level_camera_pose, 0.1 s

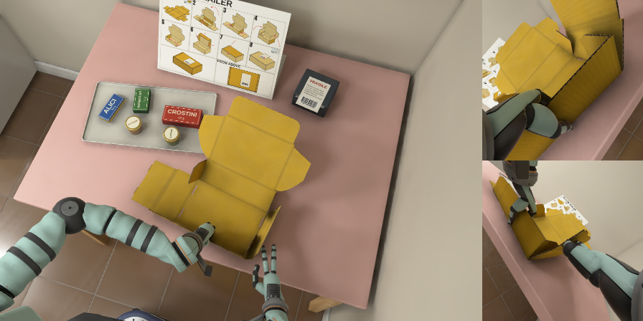R 74 1238 155, 1 95 31, 5 -31 95, 39, tips 47 77 57, 33 127 71, 3 129 85. L -102 1286 274, -1 100 -3, -45 -3 -89, 0, tips 12 -34 104, 18 -43 104, 3 -44 103. Base. Camera 2080, 0 93 38, 100 0 0
R518809289501595531505469595039t500500500i500500500m500500500 L474821318499600497455497411000t500500500i500500500m500500500 B500500500

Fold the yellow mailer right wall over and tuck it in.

R525816285502595531505469595038t499500500i488498505 L474823318499600496455496411000t504467480i498519489m501509496
